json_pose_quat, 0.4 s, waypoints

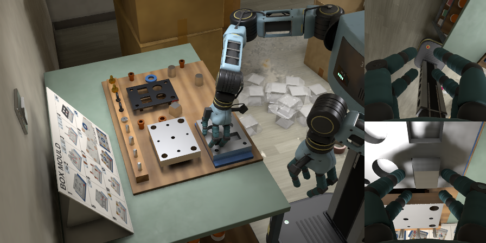R 520 -101 73, 21 2 -98, 1 100 2, 49, tips 18 -36 131, 19 30 131, -19 29 131, -19 -29 131. L 422 279 247, -1 0 -100, 39 -92 0, 22, tips 19 19 131, 19 -19 131, -19 -19 131, -19 18 131. Base. Camera 868 790 1037, -19 -71 -68, -95 30 -4
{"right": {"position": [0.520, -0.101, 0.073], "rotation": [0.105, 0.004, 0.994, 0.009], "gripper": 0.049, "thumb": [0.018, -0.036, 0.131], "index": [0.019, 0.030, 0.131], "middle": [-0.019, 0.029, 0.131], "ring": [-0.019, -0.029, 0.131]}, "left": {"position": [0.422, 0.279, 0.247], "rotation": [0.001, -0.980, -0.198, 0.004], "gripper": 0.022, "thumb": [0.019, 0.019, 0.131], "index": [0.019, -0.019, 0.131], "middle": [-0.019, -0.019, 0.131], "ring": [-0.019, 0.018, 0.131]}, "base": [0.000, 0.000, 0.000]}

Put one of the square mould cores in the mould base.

{"right": {"position": [0.520, -0.100, 0.073], "gripper": 0.032, "thumb": [0.019, -0.022, 0.130], "middle": [-0.019, 0.029, 0.130], "ring": [-0.019, -0.029, 0.130]}, "left": {"thumb": [0.019, 0.019, 0.132], "ring": [-0.019, 0.019, 0.131]}}
